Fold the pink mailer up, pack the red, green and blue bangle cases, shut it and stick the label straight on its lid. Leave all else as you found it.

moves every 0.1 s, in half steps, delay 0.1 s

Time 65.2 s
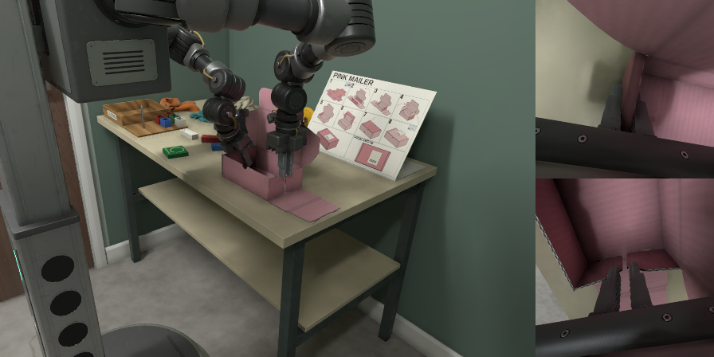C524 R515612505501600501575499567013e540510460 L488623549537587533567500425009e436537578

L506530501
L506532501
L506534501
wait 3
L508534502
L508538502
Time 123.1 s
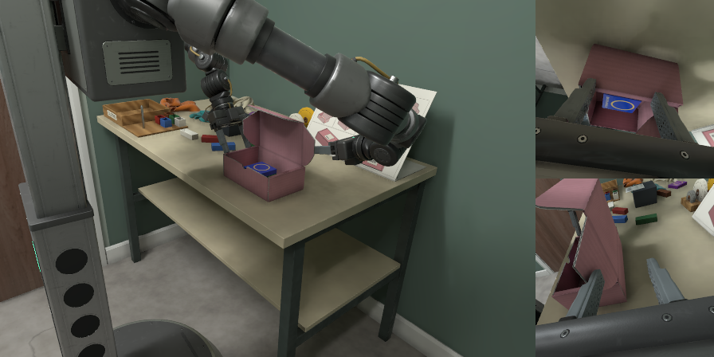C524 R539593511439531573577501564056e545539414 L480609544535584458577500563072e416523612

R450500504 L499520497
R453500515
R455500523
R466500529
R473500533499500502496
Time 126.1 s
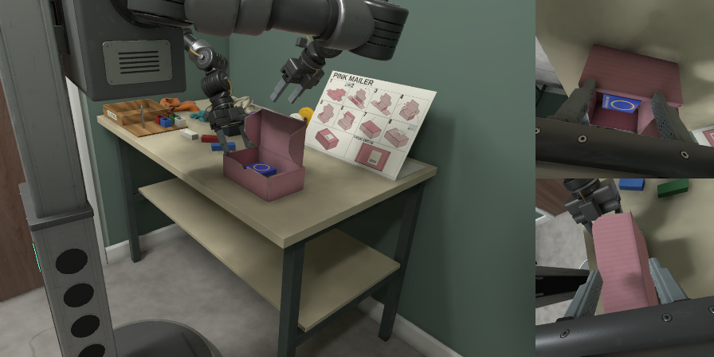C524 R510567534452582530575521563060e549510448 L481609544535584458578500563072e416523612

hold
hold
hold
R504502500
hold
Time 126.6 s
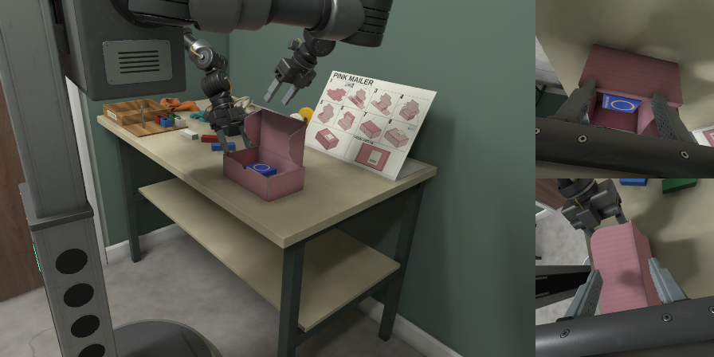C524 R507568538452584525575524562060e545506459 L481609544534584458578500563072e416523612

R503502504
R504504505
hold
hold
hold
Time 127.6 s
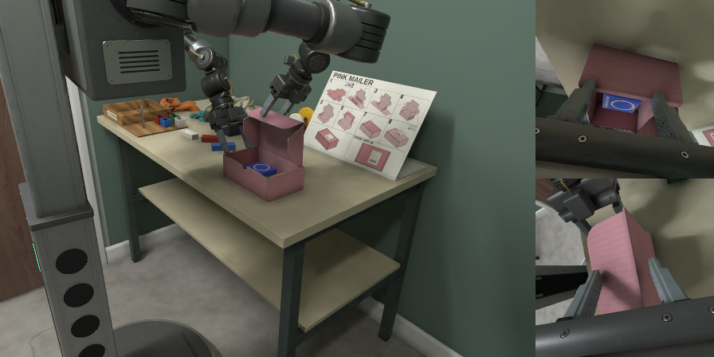C524 R504580535452584526575524562060e545514458 L481609544535584458578500563072e416523612

R457546463508500490512
R466556470512500486500
R476566478513500484500
R484566487514500483500
R491566491516500479497
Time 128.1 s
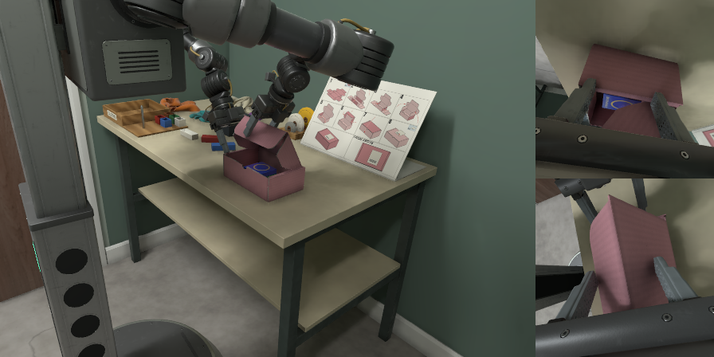C524 R494592527461586533577511563073e545525449 L481609544535584458578500563072e416523612

R496554495516500479500e495532479
R496544495516500479500e494528481
R496534495515500481500
R493528492510500485500
R494518494505500491500
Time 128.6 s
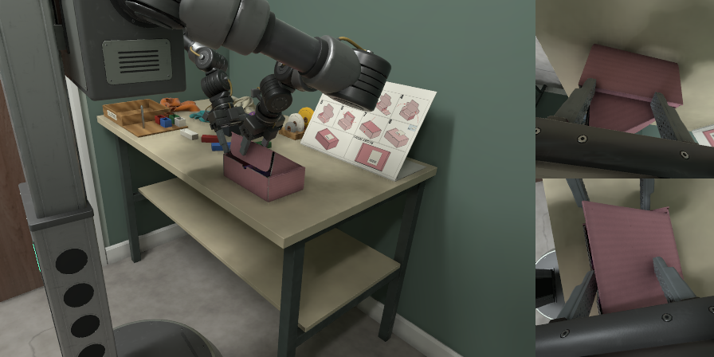C524 R492602526476586546577488563071e544533443 L481609544535584458578500563072e416523612

R497512496
hold
hold
R496508495494500506509
R491512491492500510515
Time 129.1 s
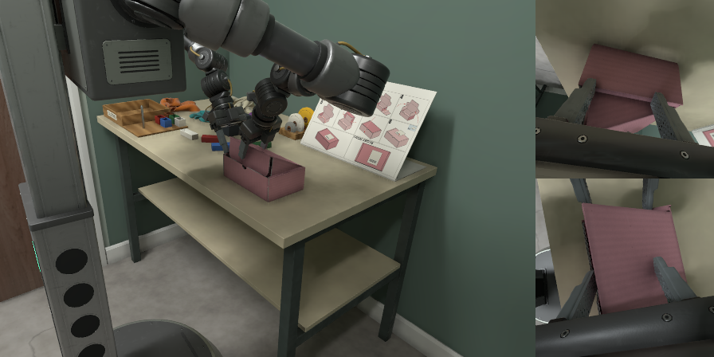C524 R492603525479586547576484563071e543536442 L481609544535584458578500563072e416523612

R488518489
R490524490
R496526495
R497528496
R501524498
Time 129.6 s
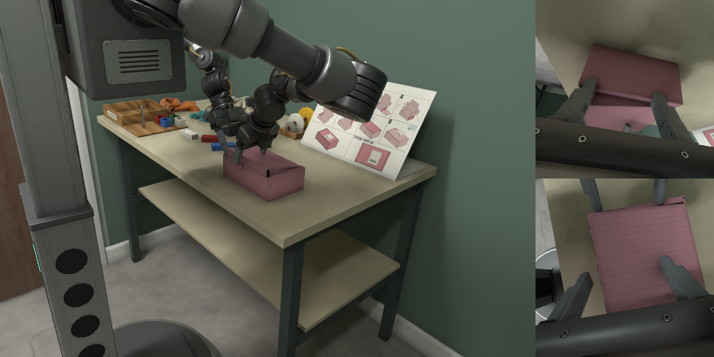C524 R489607523476586545577488563087e542538441 L481609544535584458578500563072e416523612

R500522500
hold
R502512501
hold
hold
R506474501496488500460 L491492509504500502460e493486508
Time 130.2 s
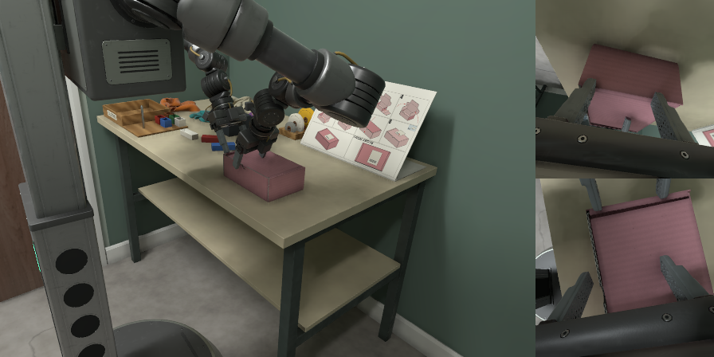C524 R489609523476586546577488563087e541540441 L481609544535584458578500563072e416523612

R512444502494476494460 L478468527506500497500e472466519
R523434508493458484460 L462458568515498485500
R524452506493442476500 L444468606523498474500
R528464506491434470500 L433478627529500468500
R530468507491432470500 L432482632531500464500
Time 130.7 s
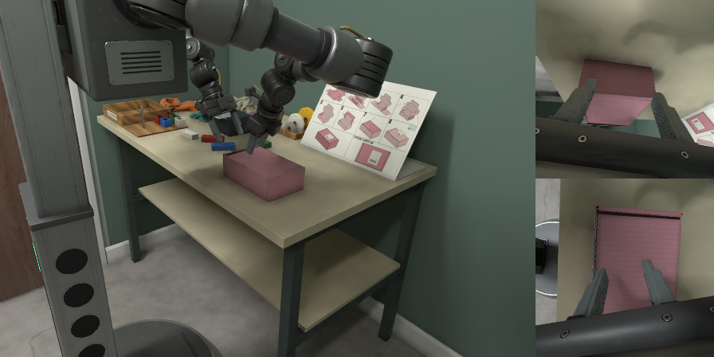C524 R494599523474590534552483584044e544528448 L472603558544584468576484563070e403517617

R537468507491430470500 L434482633531500464500e333474497
R540470506490430472500 L435482631531500464500
R538470505490432472500e483424559 L436480629531500464500
R537468507493432471500e480424557 L432480632531500464500
R536466509493432471500 L432480632531500464500
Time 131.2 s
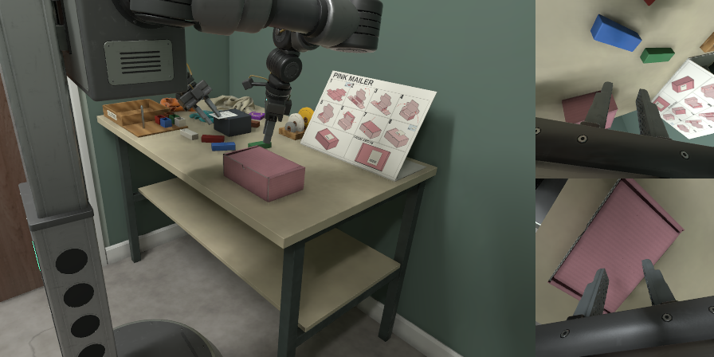C524 R503591525484598514493485599044e543510463 L456598591567573489566447554032e364511616

R538468510493432471500 L433480630530498466500
R541468509491432470500e469416549 L433478630533498465500
R539470508492436473500e467420543 L436482629533498465500
R527478505494458481500 L450498625530500466500
R510492503498482492500 L468522612525500471500
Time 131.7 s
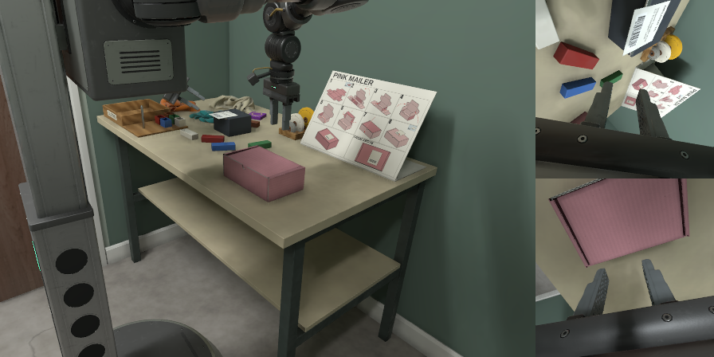C524 R512583527503600504440498580044e536491475 L440593622586551506546419536032e345506609

L508552577518500480500
L536572538
L541556509502498496500
L521526500
hold
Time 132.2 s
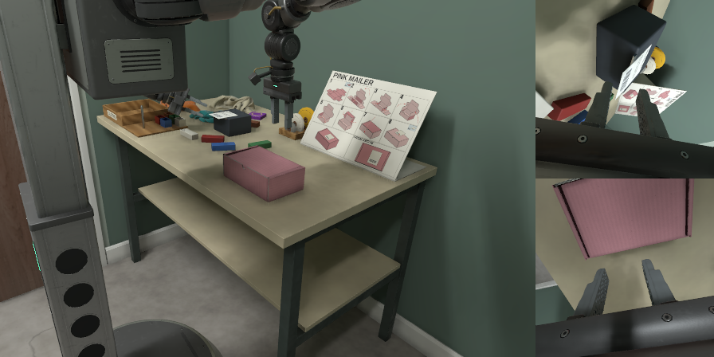C524 R513583528504600503437500577044e535489476 L443604636591540510536411527032e356519611

hold
hold
hold
hold
R500500496 L504500497
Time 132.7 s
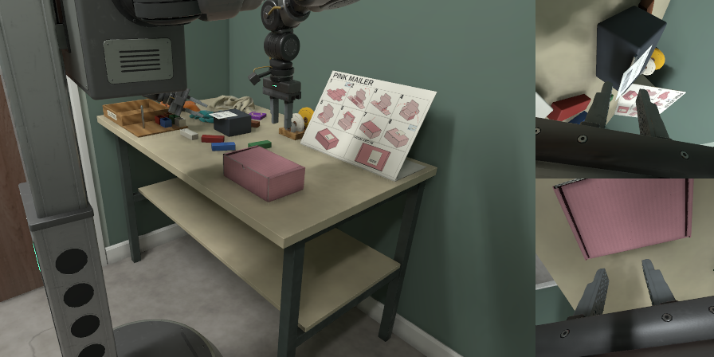C524 R512583528504600503437500577044e535489476 L443604636591540510536411527032e357520611

hold
hold
hold
hold
L522506505
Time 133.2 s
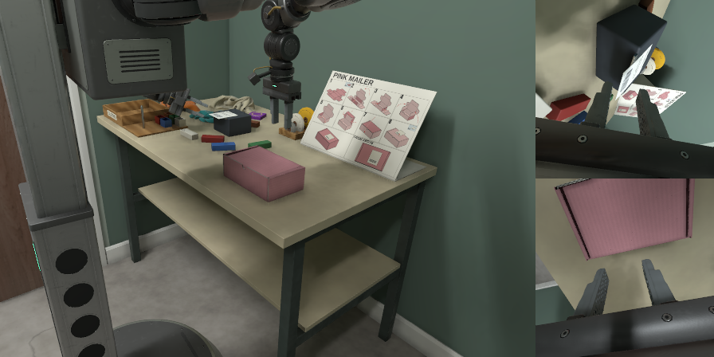C524 R512583527504600503437500577044e535489476 L443604636591540510536411527032e357520611

L540510510500502500500
L547512510
R500500500 L536512509502500501484
L520508504
L509502500500500500500
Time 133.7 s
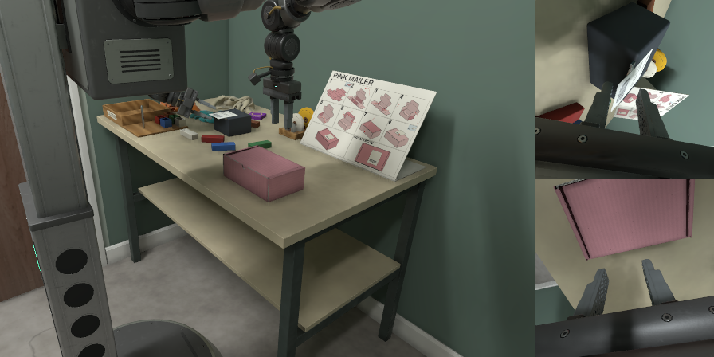C524 R512583527504600503437500577044e535489476 L451607638591540510536411527032e362524612

hold
hold
hold
L500500500500500500484
hold
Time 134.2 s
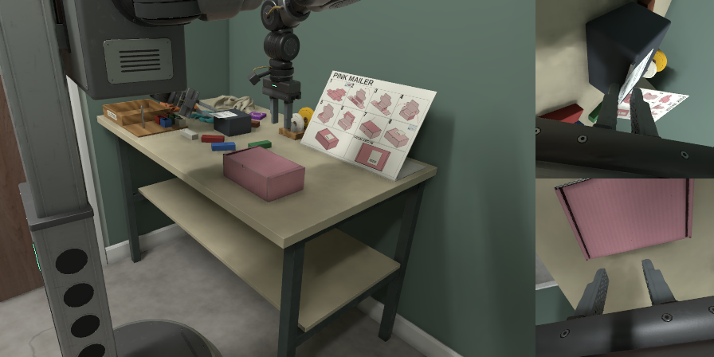C524 R512583527504600503437500577044e535489476 L452607638591540510536411527009e363524612

hold
hold
hold
hold
L496492498
L494474499
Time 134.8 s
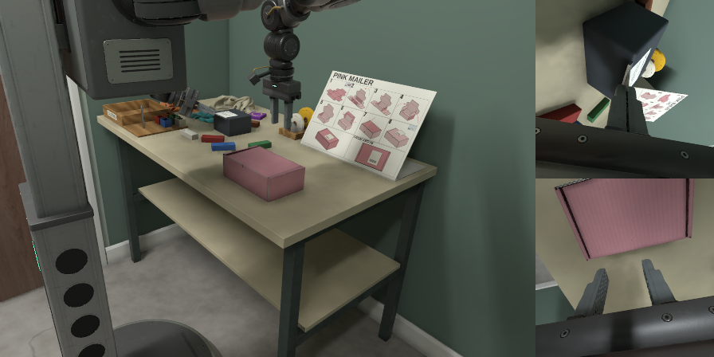C524 R512583527504600503437500577044e535489476 L452606638591539510536410527000e363524612

R500498500 L489444496
L485424490
L500428459503500499500
R498500499 L518450426505500496500e478470499
L535476398504500493500
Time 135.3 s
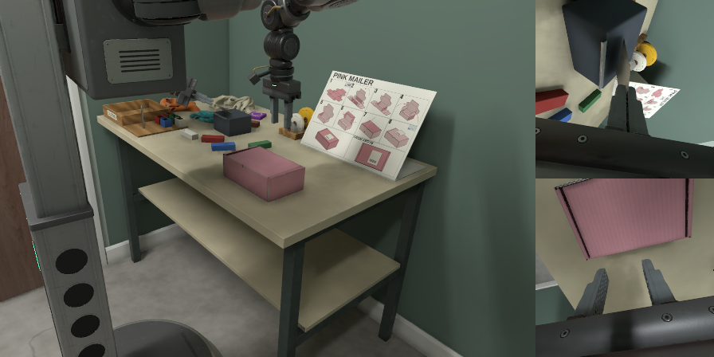C524 R512582527504600503437500577044e535489476 L450594635591540510536411527000e355514612

L545492388504498493500
L548502383504498493500
L547504377506500494500
L547504377507500492500e552560501
L547502382507500492500e559568496
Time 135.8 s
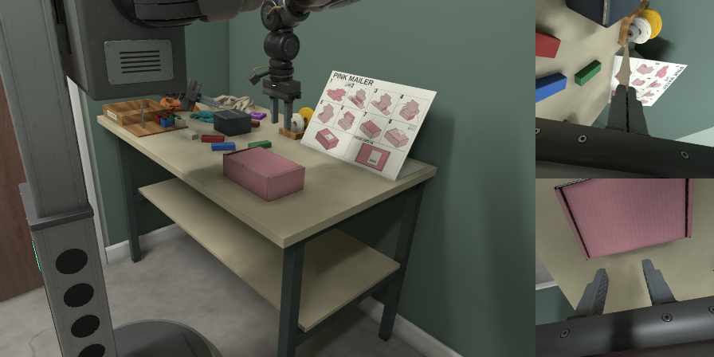C524 R512583527504600503437500577044e535489476 L460592608593535513531408523000e359519612

L547504382505498491500e563580489
L547502382504498493500e563590477
L547504377504498493500e567602466
L546502379507498492500e569608453
L546502379507500492500e561612438
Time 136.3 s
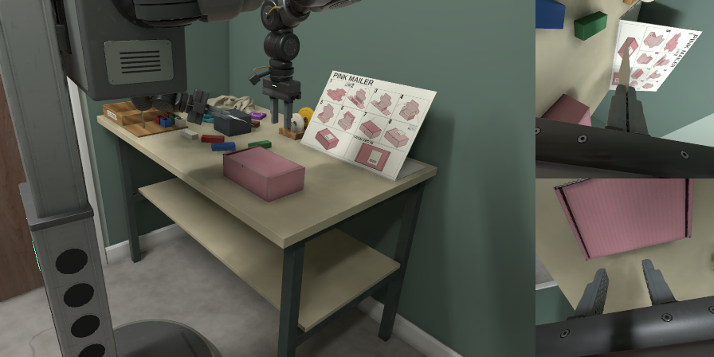C524 R512583527504600503437500577044e535489476 L470592582595529515526405520000e374539609

L548502380507500492500e545618418
L548502380507498492500e522622398
L546502379505498491500e515620381
L544502378505498491500e514610371
L546502379507498492500e520596367
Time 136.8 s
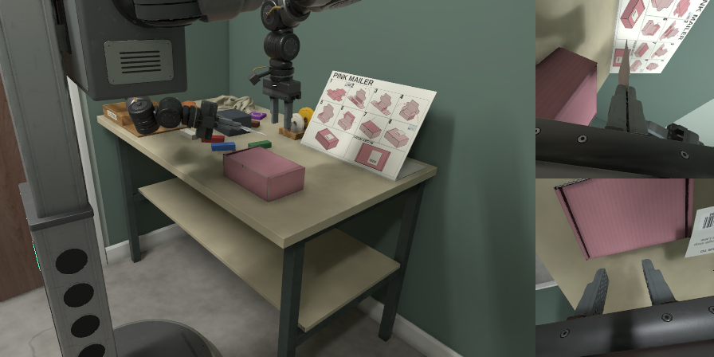C524 R512583527504600503437500577044e535489476 L482593553596522517520403515000e384567588

L546502379507498492500e519582362
R500506500 L545504385506500494500e526564370
R500538500 L536522401505500496500e528544395
R500566500 L527536430503500495500
R500560500 L514530462
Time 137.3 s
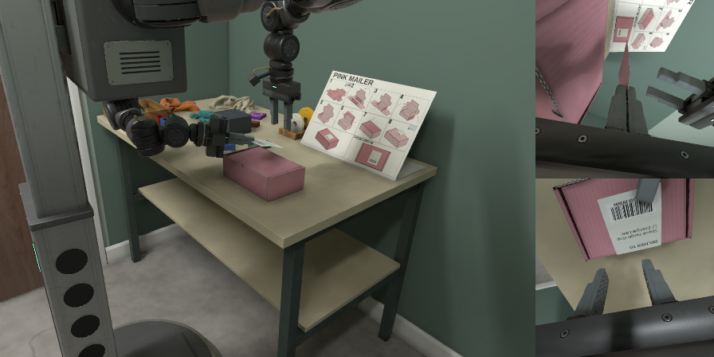C524 R512585527504600504437500577044e535491476 L493595522597515519513401511000e389586556

L505514487
hold
hold
hold
hold
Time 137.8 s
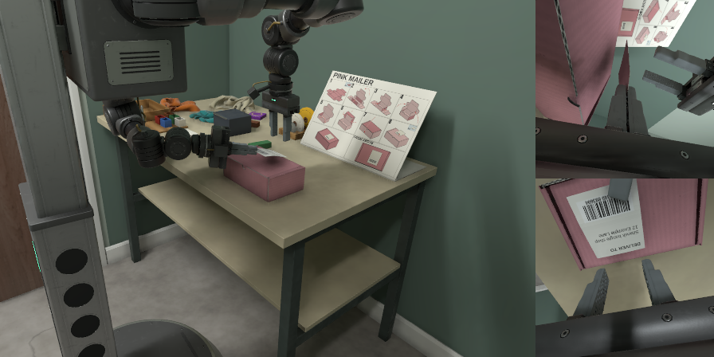C524 R512592527504600503437500577044e534496477 L495599517597514519512401510000e391587551

hold
L499500502
hold
R499498497
hold
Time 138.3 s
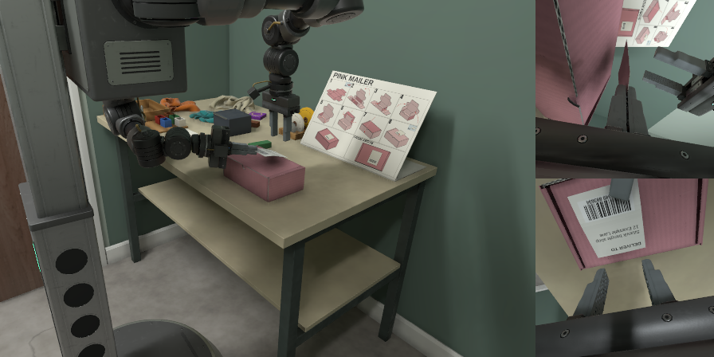C524 R512592527504600503437500577044e534496477 L495599517597514519512401510000e391587552

hold
hold
R496520498 L498518504
R491542495 L498536508502500501500
R489556494 L498542508
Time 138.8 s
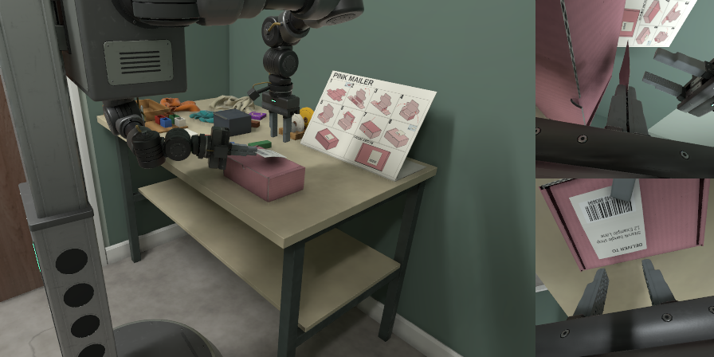C524 R512594527504600503437500577044e535497477 L495601518597514519512401510000e391587552

R489556494 L500532504
R491552495
R490548492 L498506499
R493536496 L500500500
R496528498 L502500501
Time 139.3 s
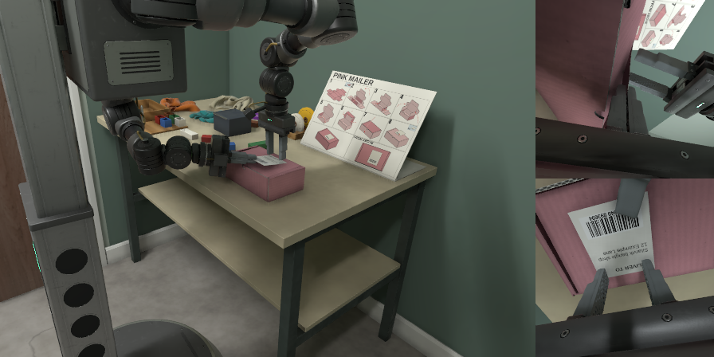C524 R509607525504600503437500577044e533507478 L495606519597514519512401510000e390587552

L504500502
hold
hold
hold
L502496501500500500510
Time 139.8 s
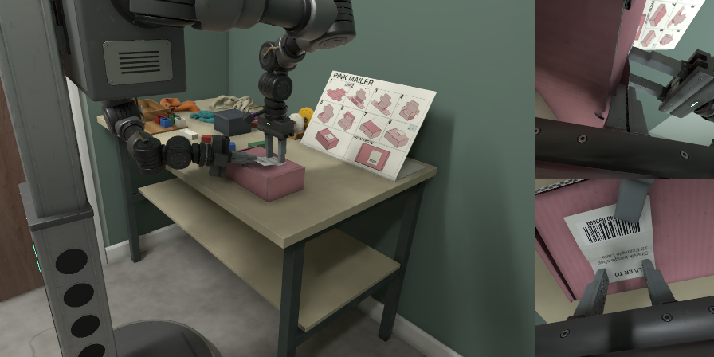C524 R509609525504600503437500577044e533509478 L495606519597514519512401509000e390587552

L497494501500500500509
L477490496
L455490491500500500520
R503496499 L437482486e440500492
R497488496 L436470488497500501500e435498489
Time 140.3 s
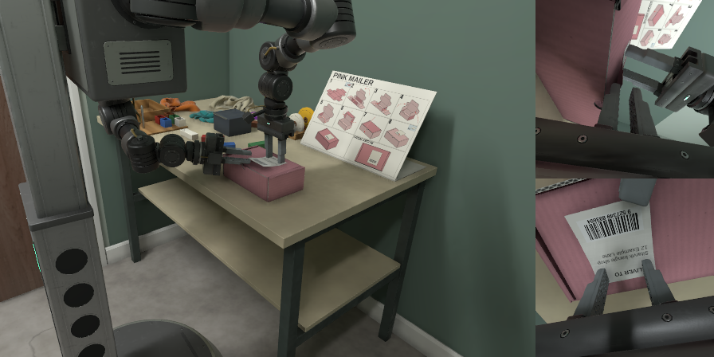C524 R509609525504600503437500577044e533509478 L489604517597514519512401509021e387587552

R478488481 L437448498495500504500
R459496466 L439434515490502510500e433486514
R464512469 L445450554476504523500e433470555
R483520486 L452478592464506537500e450448607
R498518499 L460494606458506543500e476424651
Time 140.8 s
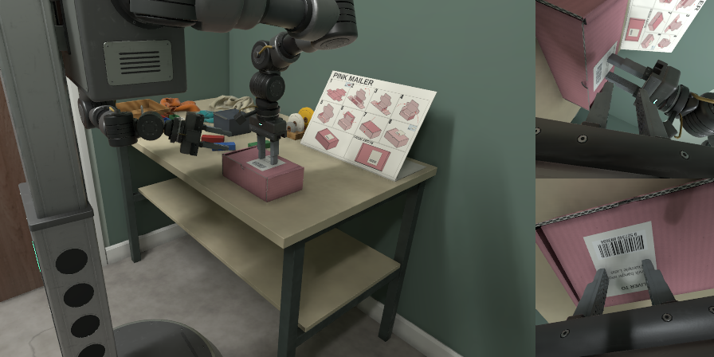C524 R503609520504600504437500577044e533509477 L475593523595527515524405520030e371584555

L465500602459506541500e499394677
R503508504 L468500587464506537500
R501502503 L471500578468506533500
R501494503 L474500568473504529500
R499488502 L473502565474504527500
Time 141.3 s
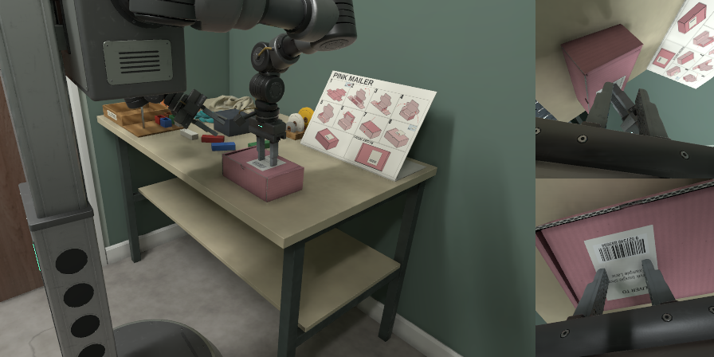C524 R503609520504600503437500577044e533510477 L467592544582557498552427544030e370557595

R490488490 L470502563473504529500
R476494478e499496502 L468502567471506532500
R464500469e499498502 L466500570470506534500
R471508475 L471502557476504528500
R484520487 L482504529486502517500
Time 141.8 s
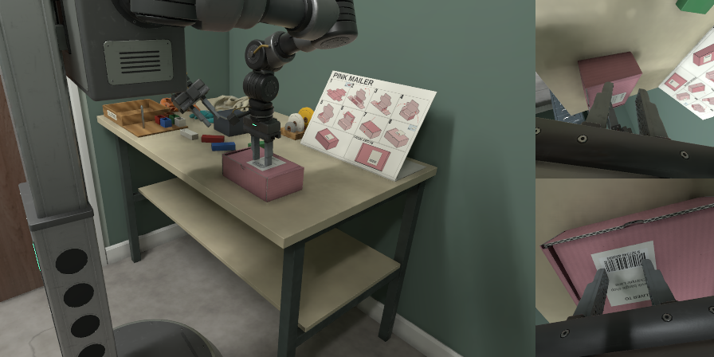C524 R498608516504600504437500577044e533509477 L460591561567572481567452556030e370520615

R495522497
R500514500
L503502499
hold
hold
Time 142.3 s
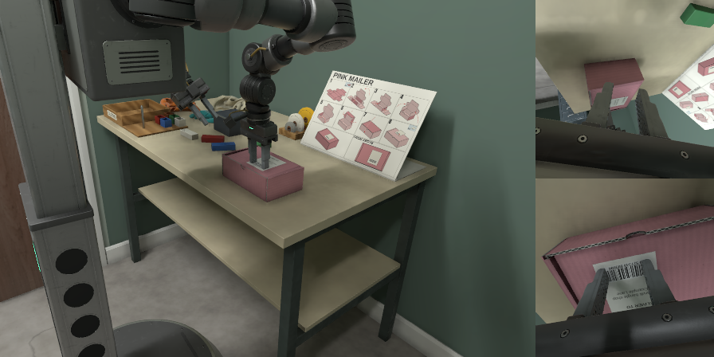C524 R497609515504600504437500577044e533510477 L458592563563574478570458558030e369515616

hold
R500476500
R505440496501502503500
R521418478503516506500
R540426449505532512500
R559444425507548517500
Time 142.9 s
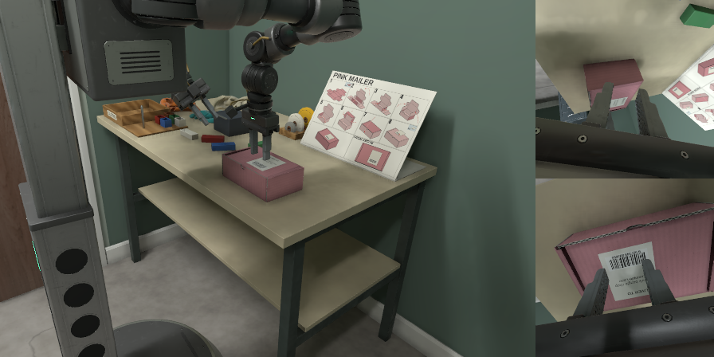C524 R498600514503600504439498580044e536504474 L458592563563574478570458558030e369515616

R570458413506556522500
R577466410507560524500e570488331
R576466412508562523500e555486325
R573464412508562523500e538484318
R569466417508558523500 Le502502501
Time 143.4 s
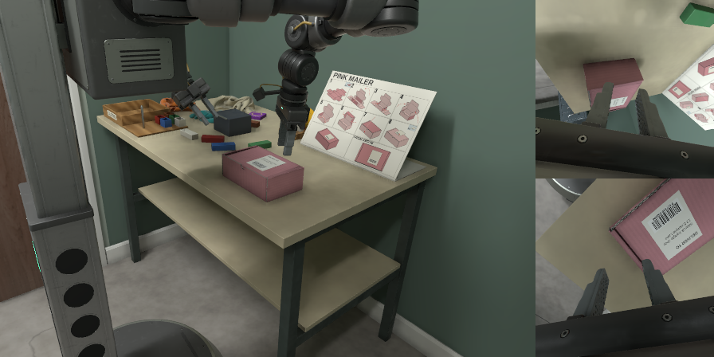C524 R513590496490599511477487596044e553499439 L459592563563574478570458558030e369515616

R547476444506538515500
hold
R501502498499502502500
R499500506
hold
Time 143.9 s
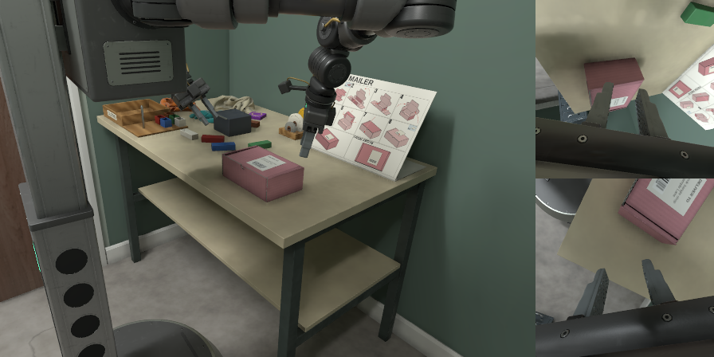C524 R524585482484597520511481598044e556497415 L458592563563575478570458558030e369515616

hold
hold
hold
hold
hold
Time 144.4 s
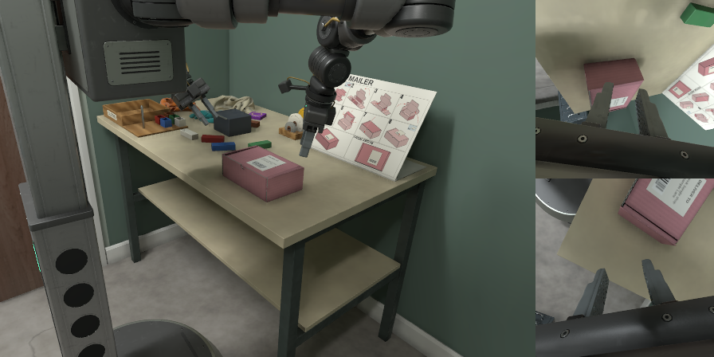C524 R524584483483597520511482598044e556497415 L458592563563574478570458558030e369515616

hold
hold
hold
hold
hold
